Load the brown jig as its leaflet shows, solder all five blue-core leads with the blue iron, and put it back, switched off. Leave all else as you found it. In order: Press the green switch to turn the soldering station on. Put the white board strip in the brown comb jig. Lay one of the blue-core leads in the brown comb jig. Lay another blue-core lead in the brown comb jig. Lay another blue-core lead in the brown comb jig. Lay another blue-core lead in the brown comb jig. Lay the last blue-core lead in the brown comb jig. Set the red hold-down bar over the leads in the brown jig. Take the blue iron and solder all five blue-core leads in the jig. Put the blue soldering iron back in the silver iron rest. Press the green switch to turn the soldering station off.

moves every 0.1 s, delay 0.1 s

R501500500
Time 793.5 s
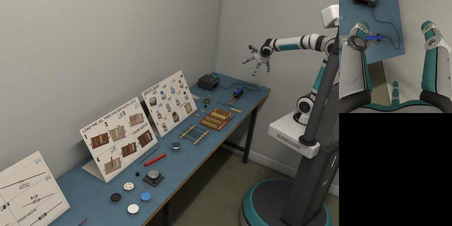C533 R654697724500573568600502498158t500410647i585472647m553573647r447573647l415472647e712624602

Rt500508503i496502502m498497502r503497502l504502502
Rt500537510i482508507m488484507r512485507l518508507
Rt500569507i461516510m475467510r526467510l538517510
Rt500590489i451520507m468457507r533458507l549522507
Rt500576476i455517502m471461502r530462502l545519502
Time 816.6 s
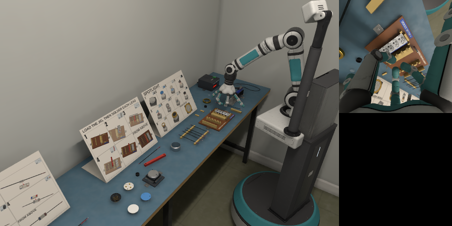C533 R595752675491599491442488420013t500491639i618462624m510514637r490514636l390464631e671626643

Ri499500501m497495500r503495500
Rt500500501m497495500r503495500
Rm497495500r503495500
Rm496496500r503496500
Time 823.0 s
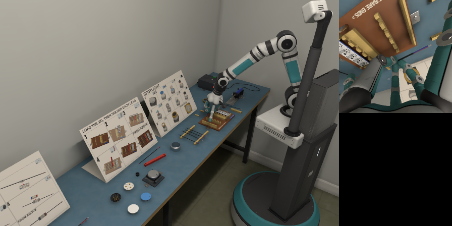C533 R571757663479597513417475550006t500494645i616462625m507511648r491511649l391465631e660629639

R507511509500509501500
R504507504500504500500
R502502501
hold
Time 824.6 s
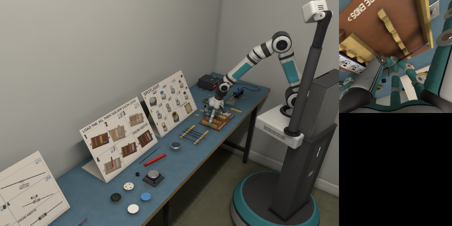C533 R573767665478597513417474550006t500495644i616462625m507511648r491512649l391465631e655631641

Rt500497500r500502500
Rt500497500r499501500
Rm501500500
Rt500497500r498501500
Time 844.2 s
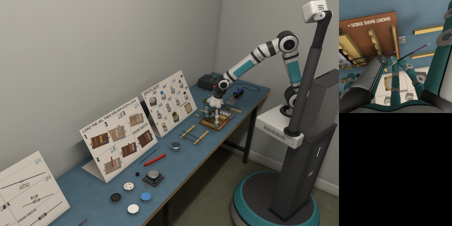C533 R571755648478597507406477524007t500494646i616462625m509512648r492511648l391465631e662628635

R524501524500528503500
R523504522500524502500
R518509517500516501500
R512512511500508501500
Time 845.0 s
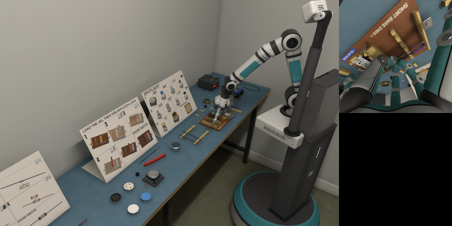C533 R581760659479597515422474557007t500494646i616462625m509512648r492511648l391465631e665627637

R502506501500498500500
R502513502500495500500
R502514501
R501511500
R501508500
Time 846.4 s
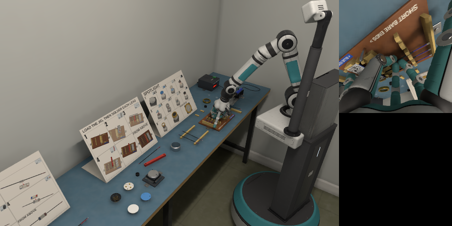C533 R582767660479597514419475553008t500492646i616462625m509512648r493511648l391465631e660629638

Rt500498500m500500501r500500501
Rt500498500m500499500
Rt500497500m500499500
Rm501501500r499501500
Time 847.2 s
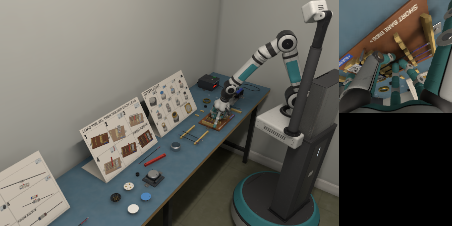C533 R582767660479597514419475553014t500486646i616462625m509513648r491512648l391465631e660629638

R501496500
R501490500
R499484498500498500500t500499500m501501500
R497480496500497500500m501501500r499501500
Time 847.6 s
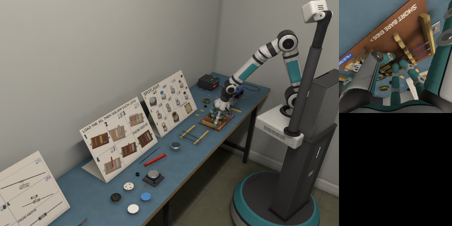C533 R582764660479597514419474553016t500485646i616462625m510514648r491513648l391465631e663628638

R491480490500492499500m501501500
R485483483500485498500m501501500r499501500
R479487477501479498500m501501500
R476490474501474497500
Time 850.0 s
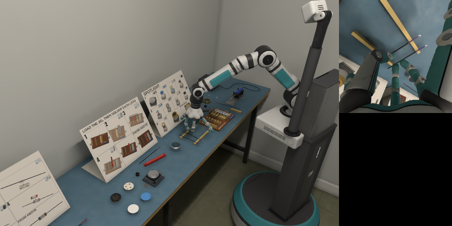C533 R538762614494600493438491422019t500484646i616462625m512516648r490514648l391465631e630648627

R501522500
R501516500
R501511500
R501506500
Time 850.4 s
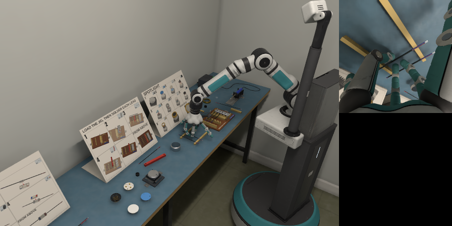C533 R538769614494600493438491422019t500484646i616462625m512516648r490514648l391465631e627651626

hold
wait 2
Rt500503500m499499500r501499500
hold
hold
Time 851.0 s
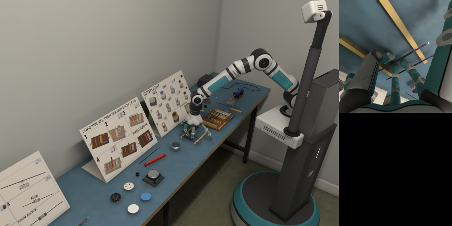C533 R538770615494600493438491422018t500486646i616462625m511515648r490514648l391465631e627651626

Rt500503500m499499500r501499500
Rm499499500r501499500
Rt500503500m499499500r501499500
Rt500503499m499499500r501499500
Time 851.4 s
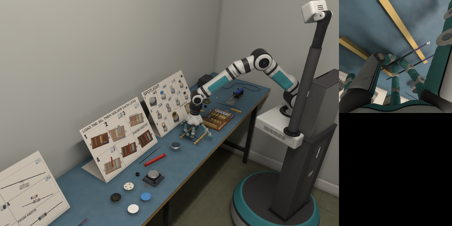C533 R538770615494600493438491422014t500489646i616462625m510514648r491513648l391465631e627651626

Rm499499500r501498500
Rt500503499m499499500
Rt500503499m499499500r502498499
Rt500503499m499498500r502497498
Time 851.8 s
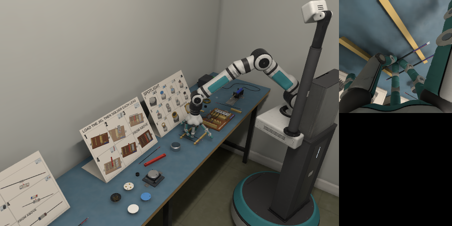C533 R538770615494600493438491422009t500493645i616462625m509513648r492511648l391465631e627651626

Rt500503499
R501498500t500503499
R501495500m498498499
R502490500t500503499m498497498
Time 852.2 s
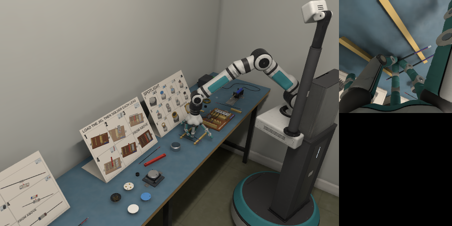C533 R538770615494600493438491422007t500494645i616462625m509513649r493510647l391465631e627651626

R504485502500501500500
R507481505500503500500m499496499r500498500
R513480511500509501500t500503499m500497499
R519482516500516502500
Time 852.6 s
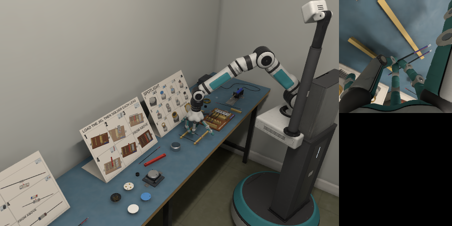C533 R541763617493600493433491427006t500494646i616462625m508511648r492511648l391465631e632646628

R525485521500522503500
R529488524500527503500
R531491526499530504500
R532493527499530504500
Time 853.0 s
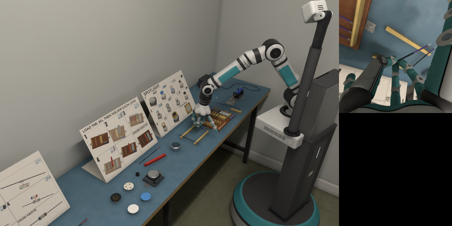C533 R552758627486599497410486458006t500494646i616462625m509511648r492511648l391465631e645636631

R532494527500530503500
R531495526500530503500
R531496526500530504500
R532496527500530504500
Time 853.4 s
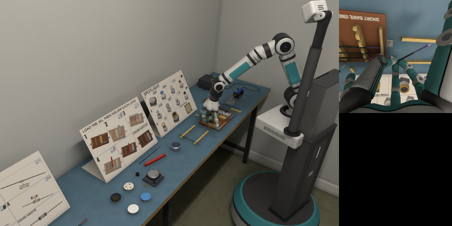C533 R566756639480598504402480502006t500494646i616462625m509511648r492511648l391465631e657630633

R532496527500530503500
R531497526499530503500
R530500525499527503500
R528504524500523503500
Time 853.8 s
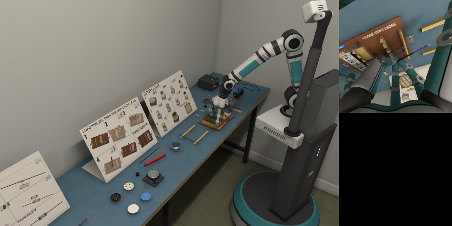C533 R579755651479597512413476544006t500494646i616462625m509511648r492511648l391465631e668626635

R521510518501515502500
R514513511500508500500
R507509506
R503503502
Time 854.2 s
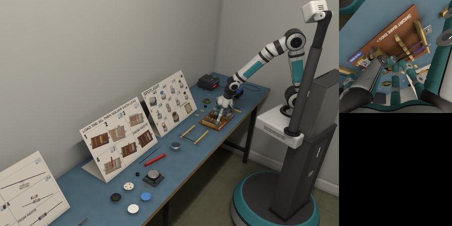C533 R586760657479597515421475556006t500494646i616462625m509511648r492511648l391465631e669626636

hold
hold
R501506500502499499500
R501514500504499498500
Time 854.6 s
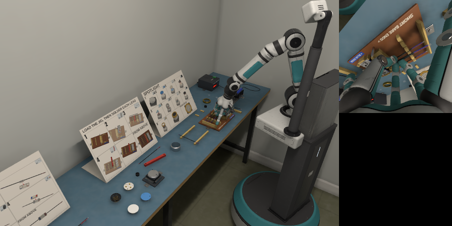C533 R586761657480597516421474556006t500494646i616462625m509511648r492511648l391465631e668626636

R500515500503499498500
R500511500
R501507500
R502504500
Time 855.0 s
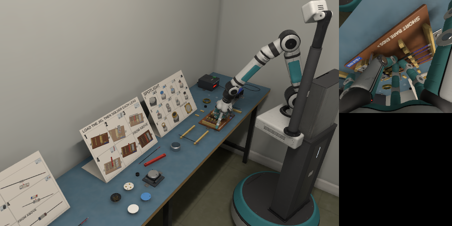C533 R586766657482597518420475554006t500494646i616462625m509511648r492511648l391465631e662628636

R501502500
hold
hold
hold
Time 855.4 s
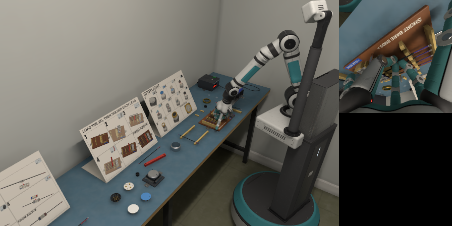C533 R586767657482597518420475554006t500494646i616462625m509511648r492511648l391465631e662628636

Rt500498500m501501500r499501500
hold
Rt500498500m501501500r499501500
Rt500498500m501501500r499501500
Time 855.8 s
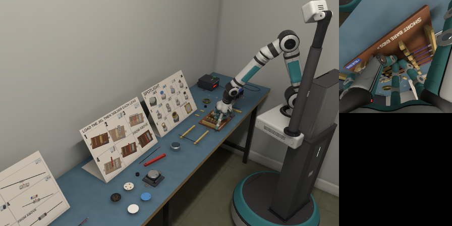C533 R586767657482597518420474554009t500492646i616462625m509512648r492512648l391465631e662628636

Rt500498500r499502500
Rt500498500r499501500
Rt500498500r499502501
Rt500497500m501502501r500501501
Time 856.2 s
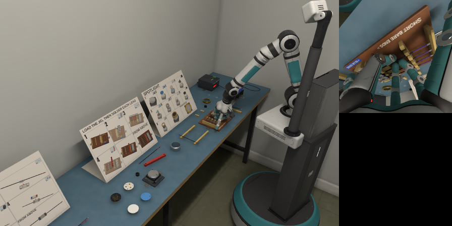C533 R586767657482597518420475554011t500490646i616462625m510512648r491512648l391465631e662628636

hold
Rt500497500
hold
Rm500502501r499502501
Rm500503501
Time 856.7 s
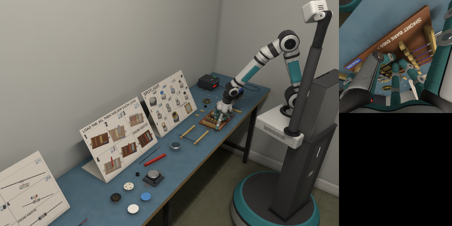C533 R586767656482597518420475554014t500486646i616462625m510513648r491512649l391465631e662628636

Rr499503501
R501499500
R502499500
R502499500
Rm500499500r500499500
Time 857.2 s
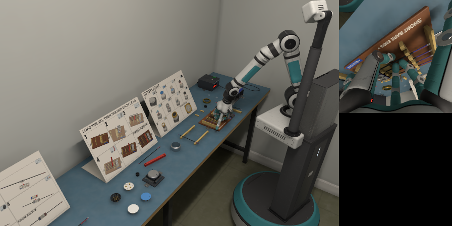C533 R586767656482597518420474554016t500486646i616462625m510514648r491514649l391465631e662628636

Rr500498499
Rm500498499
Rt500499500m501501500r499501500
R502496500
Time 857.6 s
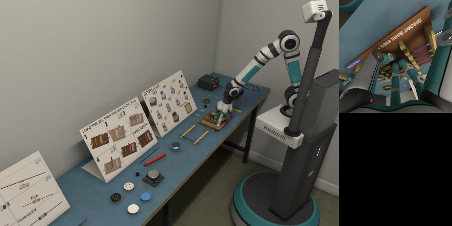C533 R586767656482597518420474554014t500486646i616462625m510513648r491512648l391465631e662628636

R502491499
R501486497t500499501m501502500r499501500
R499481495500498500500r499501500
R494479489500494499500r499501500
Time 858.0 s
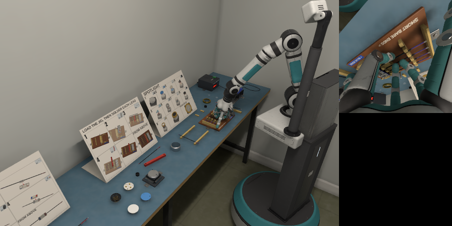C533 R586762655481597518419474553018t500484647i616462625m511515648r490514649l391465631e667627635

R486481482500489498500m501502500r499501500
R477486477500482498500m501501500r499502500
R470490472500474497500
R467493470500470496500
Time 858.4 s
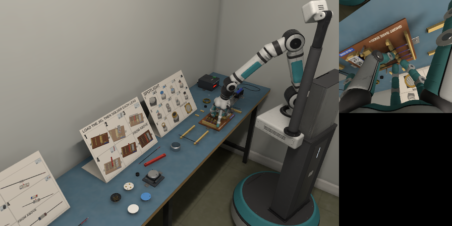C533 R576755645481597513407477530021t500484647i616462625m512516648r489516649l391465631e665627633

R466495469499469496500r499501500
R466496469499469496500
R466496469499469496500
R466496469499469497500m499500499
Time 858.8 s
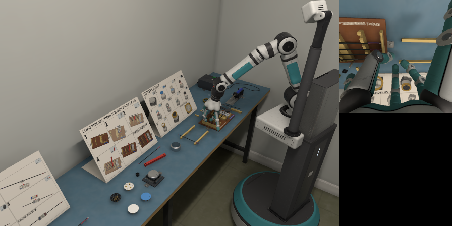C533 R561754631484599504402484484021t500484647i616462625m512516648r488516648l391465631e654631631

R466497469499469497500r500500499
R466497469499469496500m499499499
R466497469499469496500r501499499
R467499470499471497500r501499499
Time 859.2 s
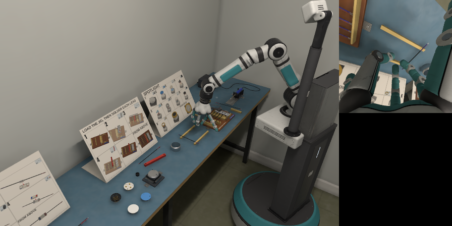C533 R545753617490599496420490442021t500484647i616462625m511515647r488516648l391465631e640639627

R469502471499474498500
R474507476500480498500r501499499
R482513483500489499500
R490512490499496500500
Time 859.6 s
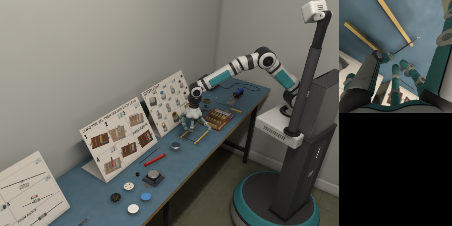C533 R534756607495600494440492420019t500484647i616462625m511515647r489515647l391465631e628650623

R497505497499499501500
R501500500500500501500
hold
hold
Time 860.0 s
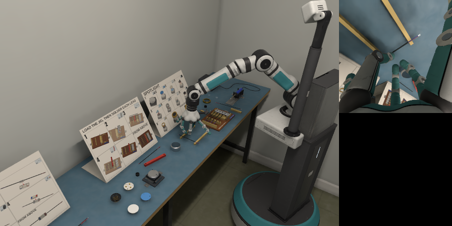C533 R533758606495600493441492420019t500484647i616462625m511515647r489515646l391465631e627651623

R501510500
R501521500500499500500
R501524500
R501519500
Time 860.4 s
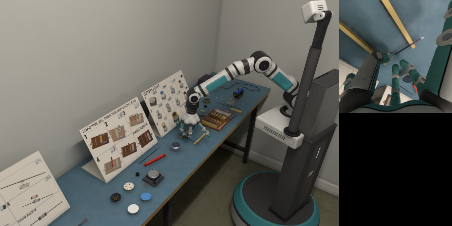C533 R533765606495600493442492419019t500484647i616462625m511515647r489515646l391465631e625654623

R502514500
R502509500
hold
R501500500
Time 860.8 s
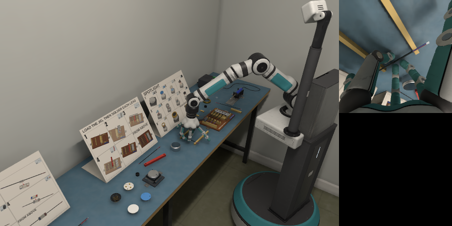C533 R533770606495600493442492419019t500484647i616462625m511515647r489515646l391465631e623655622

R501499500
hold
Rt500503500m499498500r501499500
hold
Rt500503500r501499500
Rt500503500m499499500r501498500
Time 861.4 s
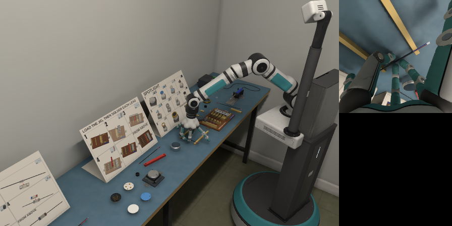C533 R533770606495600493441492419016t500487647i616462625m510514647r490514647l391465631e623656622

Rt500503499m499499500
Rt500503499m499499500
Rt500504499m499499500r501499500
Rm499499500r501499500
Rt500504499m499499500r501499500
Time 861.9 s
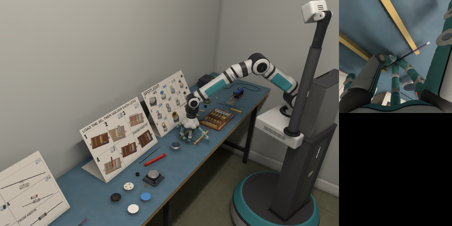C533 R533770606495600493441492419010t500492646i616462625m509513647r491512647l391465631e623656622

Rt500503499m499499500r501499500
Rm499498500r501499500
Rt500503498r501498500
Rt500504498
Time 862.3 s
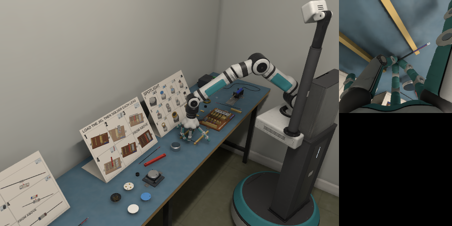C533 R533770606495600493441492419008t500494646i616462625m508512648r492512647l391465631e623656622

R501498500m500498500r500498500
R501495500t500504498
R502490500
R505484503500501501500m500497500
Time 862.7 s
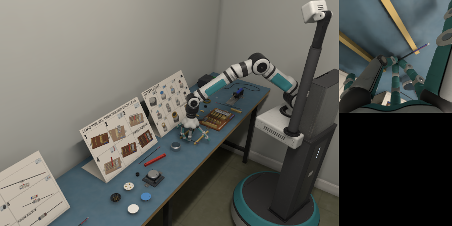C533 R533769606495600493441492419007t500495645i616462625m509512649r491512648l391465631e624655622

R509479507500504501500t500502498m500496499r499497500
R516479513499510501500
R525482519499517502500
R531486524500524503500
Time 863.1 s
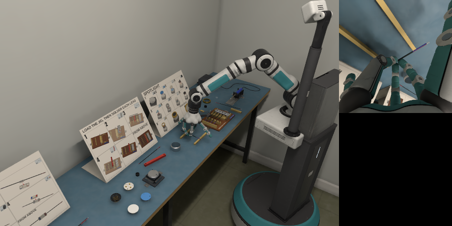C533 R538761610493599493433490426007t500494645i616462625m509511649r491512648l391465631e632646625

R535489528500528503500
R537493530499530503500
R538495530499531504500
R538496530499531504500
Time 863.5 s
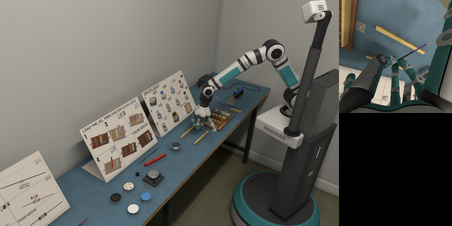C533 R552757622485599497409485461007t500494645i616462625m509511649r491511648l391465631e647635630

R538496529499531503500
R537496530500531503500
R537496530500531503500
R537497530499531504500
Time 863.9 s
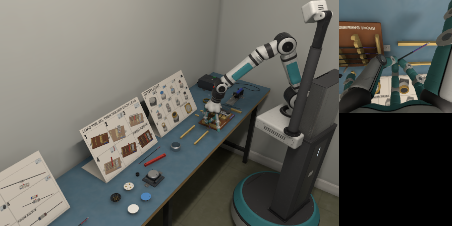C533 R567756634480598503402480501007t500494645i616462625m509511649r491511648l391465631e658630632

R537498530499530504500
R536500528500528503500
R533504526500524502500
R525510520500516501500
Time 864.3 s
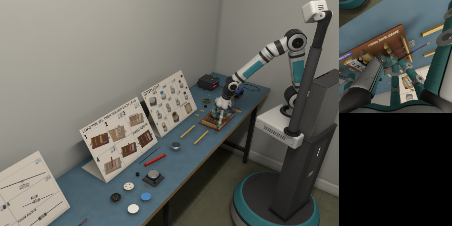C533 R584756648478597512416474548007t500494645i616462625m509511649r491511648l391465631e673625634

R516514513500508500500
R508510507
hold
hold
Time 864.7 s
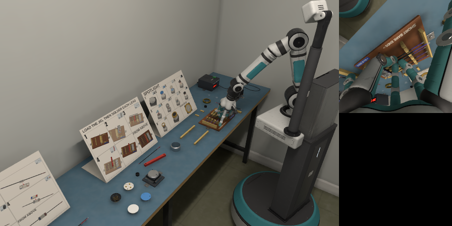C533 R590761653479597515422474557007t500494645i616462625m509511649r491511648l391465631e672625635

hold
R500505500502500500500
R500512501503501499500
R500513500
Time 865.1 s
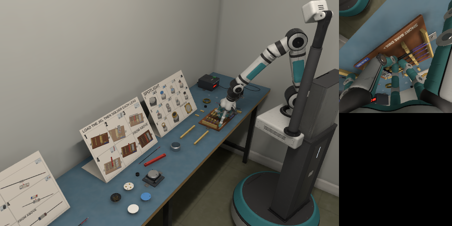C533 R590763654480596517422474556007t500494645i616462625m509511649r491511648l391465631e669626635

R501509500
R502506500500500500500
R501504500
R500502500
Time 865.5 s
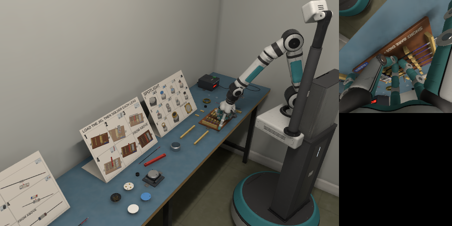C533 R590767654480596517422474557007t500494645i616462625m509511649r491511648l391465631e666627635

hold
hold
Rt500498500m500502500r500502500
hold
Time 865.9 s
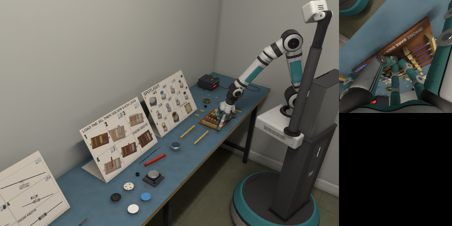C533 R590767654480596517422474557008t500493645i616462625m509511649r491511648l391465631e666627635

Rt500498500m500502500r501503500
Rt500497500m500502500r500502500
Rm501502500r499501500
Rt500497500r498501500
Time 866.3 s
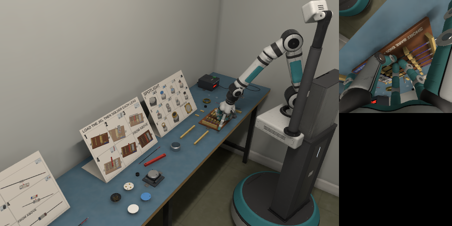C533 R590767654480596517422474557011t500490645i616462625m508513648r491513648l391465631e666627635

Rt500498500m502501500
hold
Rm502500500
Rm502501500r500501500
Rr499501500
Rm501502500
Rr500500499
R502495500m500502500
